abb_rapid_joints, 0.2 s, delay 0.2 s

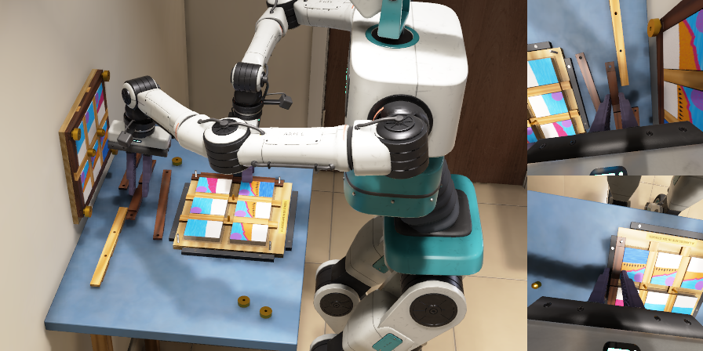R joints 74 37 -92 119 -106 86 -98, 358 -116 39, -1 0 -100, 0 100 0, 27. L joints 80 -3 -88 45 -103 81 138, 593 -5 53, 9 0 -100, 100 0 9, 19. Torso joints 308. Base. Camera 174 1424 1207, 8 -79 -60, -99 -11 1
T_ROB_R: MoveAbsJ [74.4,36.8,-91.6,118.5,-105.9,86.3,-97.9], vmax, fine, tool0;
T_ROB_R: g_MoveTo 26.8;
T_ROB_L: MoveAbsJ [80.2,-3.1,-87.9,44.7,-102.6,81.3,138.1], vmax, fine, tool0;
T_ROB_L: g_MoveTo 18.7;
Set_torso [308.0];
Set_base [0.0,0.0,0.0];

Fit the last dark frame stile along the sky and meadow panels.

T_ROB_R: MoveAbsJ [75.1,36.8,-91.1,118.9,-105.0,87.0,-97.7], vmax, fine, tool0;
T_ROB_L: MoveAbsJ [81.4,9.2,-87.7,66.7,-101.2,83.4,129.3], vmax, fine, tool0;
T_ROB_L: g_MoveTo 8.8;
Set_base [0.0,0.1,0.0];
